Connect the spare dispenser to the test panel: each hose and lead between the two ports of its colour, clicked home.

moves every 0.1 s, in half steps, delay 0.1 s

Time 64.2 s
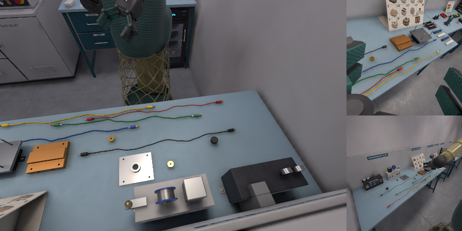C556 R446582398445551434421493561112e375493458

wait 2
R503500497500498500500
R505500493499494497500
R509500488499492497500
R512498485500488496500
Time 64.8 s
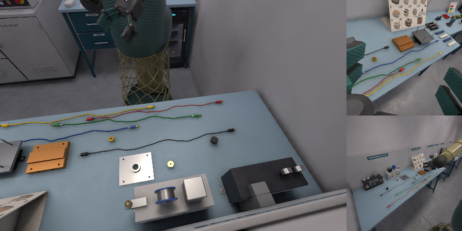C556 R447582397447551432419494558112e375493458

R516498480498484495500
R520498476498482495500
R525494473498478493500
R529492470497474492500
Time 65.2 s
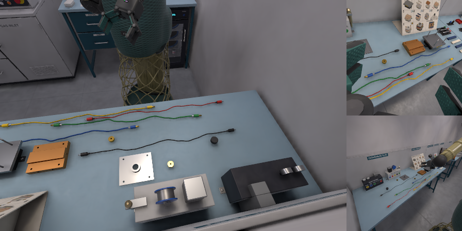C556 R451581392458552426412498548112e371494456

R531490469495470492500
R536486469492466493500
R540482468492464493500
R544480470491460495500
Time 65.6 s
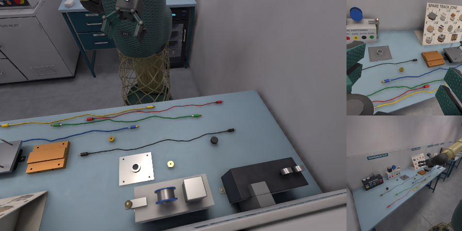C556 R458579385479551416404504527112e364497454

R547476473490458494500
R549468478487456495500
R550464483484452496500
R549460489482450497500
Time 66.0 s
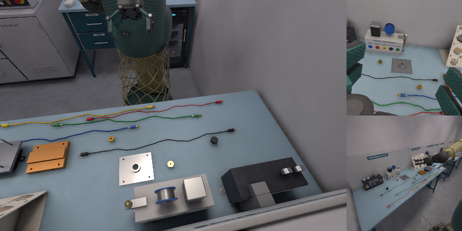C556 R469573379508544410400508495112e356501452

R547458494478448500500
R546456503476448501500
R543454512473446504500
R537454521470446506500
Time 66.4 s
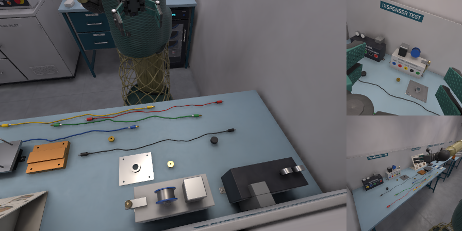C556 R479563379542530414410503457112e344507450

R531454531467446509500
R524458539462446511500
R515466544459448512500
R507474550458450514500
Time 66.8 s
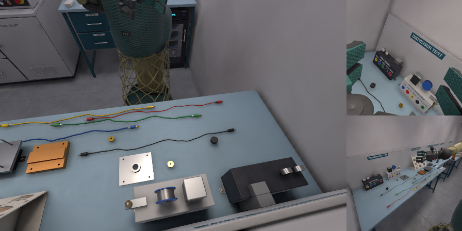C556 R485554386571514431434480427112e331515448

R498480555457450518500e436548499
R490492558454452519500e437550502
R482504559451454522500e437554502
R472516556450456524500e439556502
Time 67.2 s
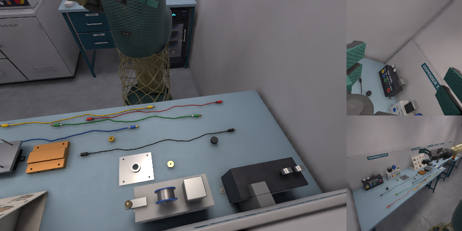C556 R484551398590507457467447422112e318524448

R465526553449458526500e440556505
R457538550449460527500
R451548543448464529500e444556511
R445558537447466531500e448554512
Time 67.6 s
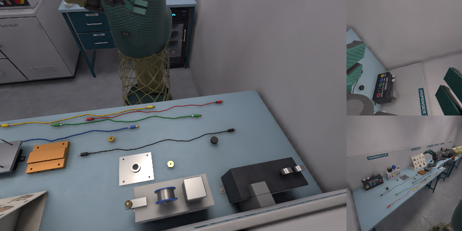C556 R476557409597515481502417444112e306535450

R438568528448468534500e447554514
R432572517450472535500e450552517
R429576507452474535500e456548520
R426576502453476538500e458546520
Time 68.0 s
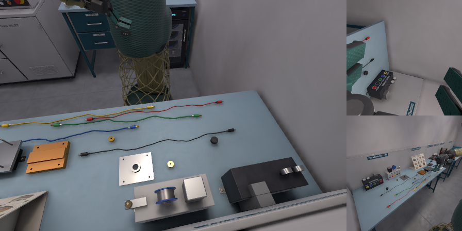C556 R464570414595531492529407478112e294546454

R423576494457480539500e462542522
R418576486460484538500e465538525
R416572479462486539500e465540523
R416566474463488540500e470534523
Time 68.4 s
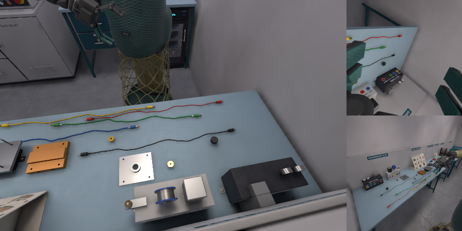C556 R444589412582556490557420519112e285556459

R415562472466490538500e473530526
R415558472470492538500e475528525
R417552470473494537500e479526522
R419544471476494536500e479524522
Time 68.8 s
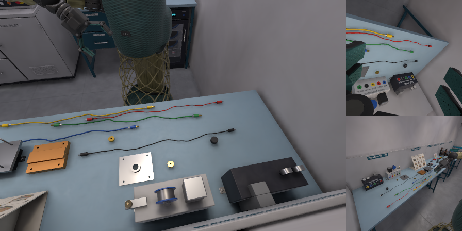C556 R426602406565573480574446540112e278565465

R421538472478496534500e481524521
R425532473479498533500e484520520
R430528475482500530500e487516518
R436522478486502527500e487516517
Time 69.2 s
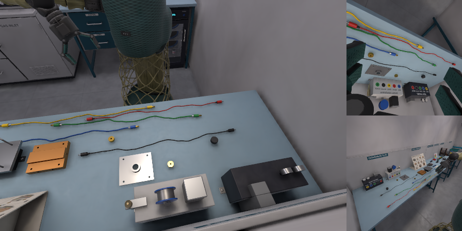C556 R408610400547582468582473550112e274570470

R443518482486502525500e487514517
R450514485490500522500e491512512
R457512488491500518500e494510510
R466508489492502514500e495508509
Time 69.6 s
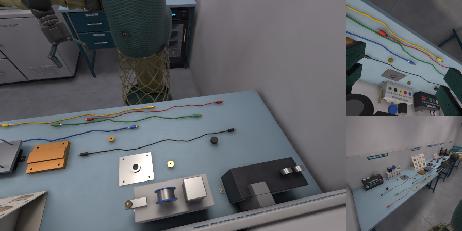C556 R396614396532586460586491551112e271574474

R475506493496502511500e496506505
R482504495497502507500e499502504
R491502496498500506500e500502500
hold
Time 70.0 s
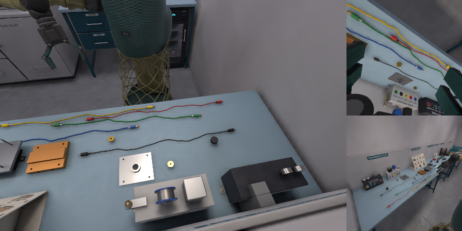C556 R391615394526586457586499550112e270575475

hold
hold
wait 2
B500500504
B499500511
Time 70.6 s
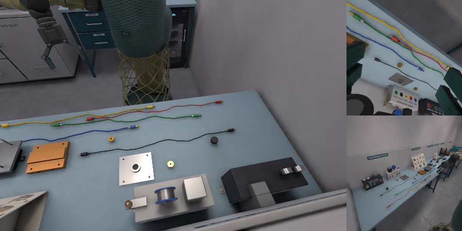C556 R390615394525587457586500551112e270576475

B499500518
B499500526
B498500533
R503500499 B497500540
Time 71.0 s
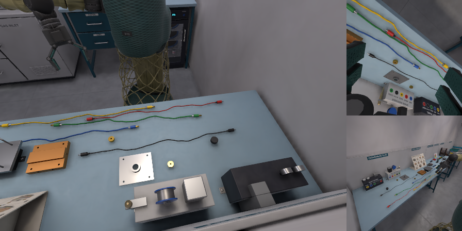C556 R398615392527587458584500555112e273576467

B497500546
B497500552
R503500499 B497500558
B497500564
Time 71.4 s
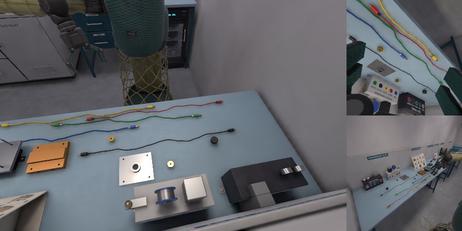C556 R419615388533587463575500566112e285576445

B496500568
R504498501 B496500572
B496500575
B496500578
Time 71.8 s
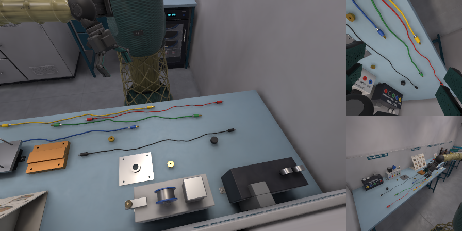C556 R450615388540587470560500580112e307575415

B495500580
R502500501 B495500581
B496500582
B496500582
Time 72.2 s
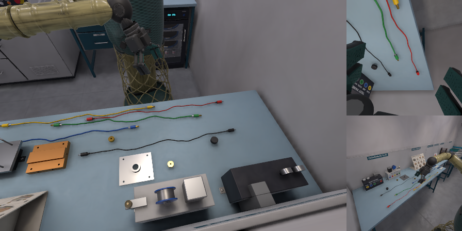C556 R486615396546587481538500592112e341575388

B495500581
B495500580
B495500578
B496500574
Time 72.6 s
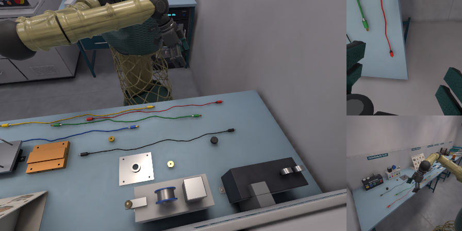C556 R519615413549587493514500599112e381575369

B496500571
B496500567
B496500562
B497500557
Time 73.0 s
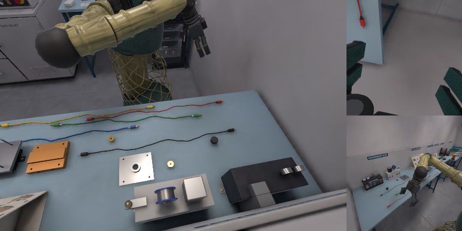C556 R545615434550587504492500600112e419575361

B497500551
R498500499 B497500544
B498500538
B498500531
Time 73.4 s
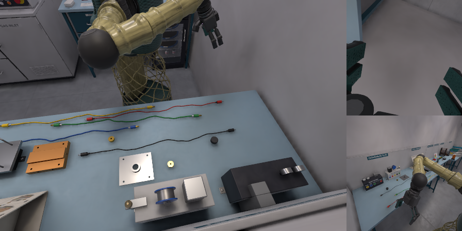C556 R559615453548587512476500597112e447575360

B498500524
B499500517
R496498499 B500500509
R499500497 B502500501
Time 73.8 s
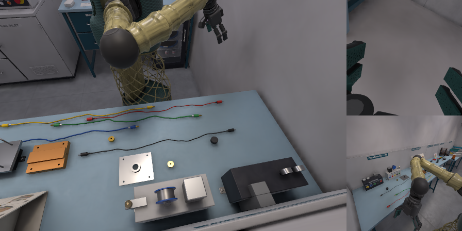C556 R565615463547587515469500595112e461575362

B510500493
B521500483
B532499474
R503502497 B542498466
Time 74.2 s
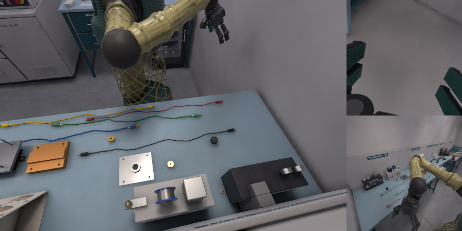C556 R568615459548587515470500595112e462575359

R499500497 B551498462
B558498459
B562497455
B564497453
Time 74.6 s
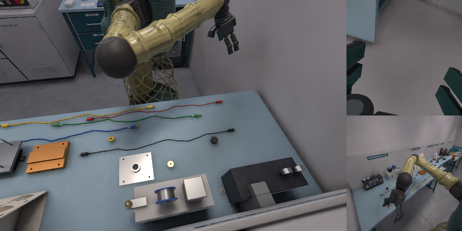C556 R577615435549587509481500598112e460576348

B564497456
B561497457
R502500501500502500500 B556498461
B549498467
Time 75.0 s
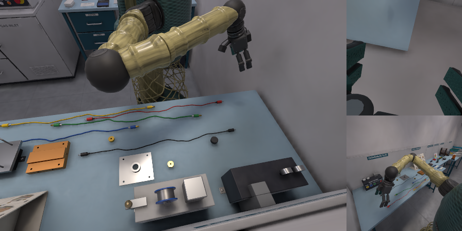C556 R585615403550587502496500600112e457576335

R499498504 B540499471
B530499479
B519499487
R500498504 B507499494
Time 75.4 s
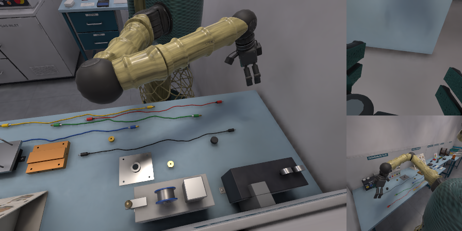C556 R588615383550587498505500600112e454575326

B500500493
B499500482
R497498501 B500500469
B500500458
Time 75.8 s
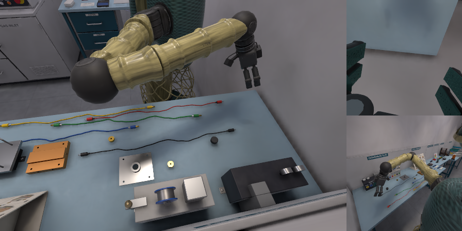C556 R585615379550587496509500600112e450575326

B500500448
R499498502 B500499440
R499498502 B499499433
R498500499 B499499428
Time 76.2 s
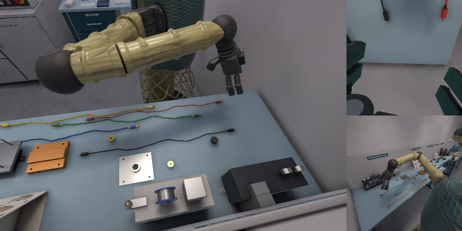C556 R565615367548587488524500597112e423575336

B500499425
B500499425
B500499426
B500499429
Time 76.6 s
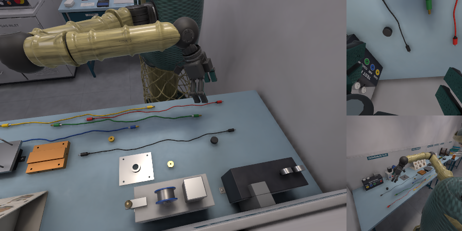C556 R536615357545587479543500590112e387576358

B500499435
B499499442
B499499451
R504498501 B500499460
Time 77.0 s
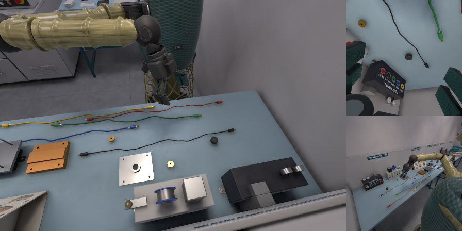C556 R502615352539587469562500578112e360576384

B500499472
B500499484
R506502500
hold
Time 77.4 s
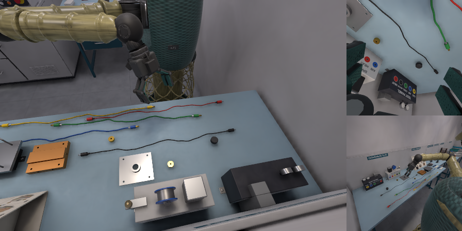C556 R488615353536587465569500572112e350575397

R503500499
R500498500500498500500
hold
hold
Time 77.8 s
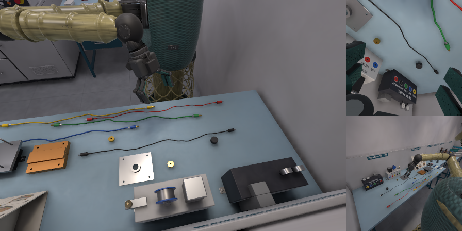C556 R489615353536587466569500572112e350575397

hold
R523506500500500500460 B500500500
R547512501500500500460
R573522500499498504460e563486441
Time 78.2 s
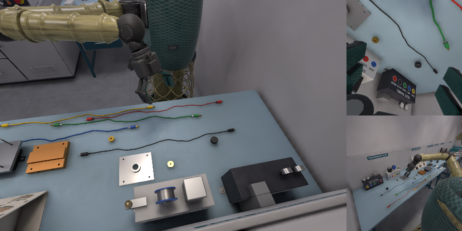C556 R492616353537587466569500573104e352575395

R592528501497496507460e587482424
R602530503494488517480e612472414
R606530502489480524500e631466415
R613532502482468525500e634470425
